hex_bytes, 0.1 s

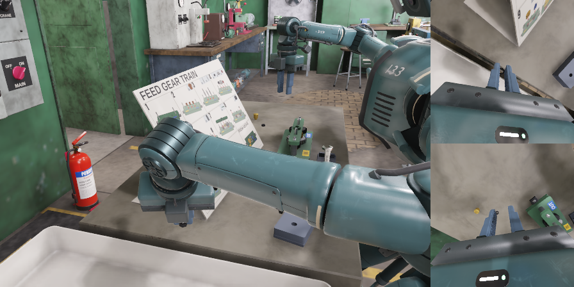R 235 287 1144, -1 100 0, 64 0 -77, 26. L -65 346 490, -2 86 51, 100 0 3, 12. Base. Camera 1274, -1 39 92, 100 2 0

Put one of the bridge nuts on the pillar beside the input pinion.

800800800800800800C2E8998E68387C880385EFF2800800800
